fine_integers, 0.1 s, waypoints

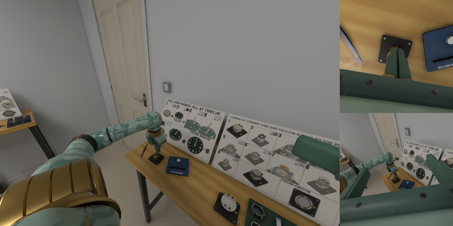R 334 30 1330, 31 95 -7, 95 -31 -1, 110. L 390 502 937, 10 2 -99, 21 -98 0, 1. Base. Camera 125 72 1407, 57 70 -43, 77 -64 0
33367,3009,133047,-15052,-10716,-13876,11000,38955,50180,93734,-31139,-3248,-1599,111,0,0,0

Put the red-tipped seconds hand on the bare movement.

33361,2962,133079,-15047,-10714,-13883,11000,38888,50099,93576,-31054,-3350,-1697,500,33,11,0
